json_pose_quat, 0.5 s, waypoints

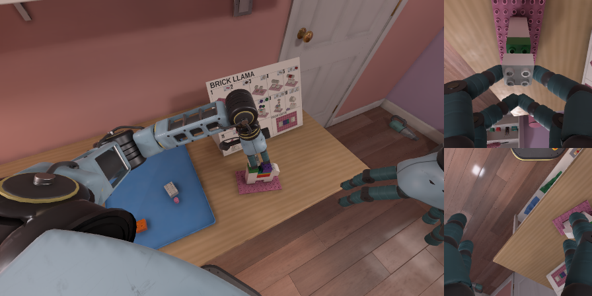R 361 -160 320, 0 0 -100, 0 100 0, 112, tips 19 -66 131, 19 66 131, -19 66 131, -19 -66 131. L 478 98 155, 20 -27 -94, 81 59 0, 25, tips 19 20 130, 19 -21 130, -19 -5 126, -19 5 126. Base. Camera 120 36 644, 54 30 -79, 48 -88 0
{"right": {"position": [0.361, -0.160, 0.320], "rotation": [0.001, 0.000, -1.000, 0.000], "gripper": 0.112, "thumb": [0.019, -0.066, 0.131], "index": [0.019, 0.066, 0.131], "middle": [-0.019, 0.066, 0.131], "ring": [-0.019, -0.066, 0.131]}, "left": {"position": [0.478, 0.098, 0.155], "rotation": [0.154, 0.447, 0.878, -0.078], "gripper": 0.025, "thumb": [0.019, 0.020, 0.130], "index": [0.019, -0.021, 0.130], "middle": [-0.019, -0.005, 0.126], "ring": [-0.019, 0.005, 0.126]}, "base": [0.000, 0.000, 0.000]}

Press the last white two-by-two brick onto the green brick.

{"left": {"position": [0.478, 0.096, 0.139], "rotation": [0.153, 0.449, 0.876, -0.086], "gripper": 0.010, "thumb": [0.019, -0.005, 0.118], "index": [0.019, 0.018, 0.107], "middle": [-0.019, 0.018, 0.111], "ring": [-0.019, -0.017, 0.111]}}
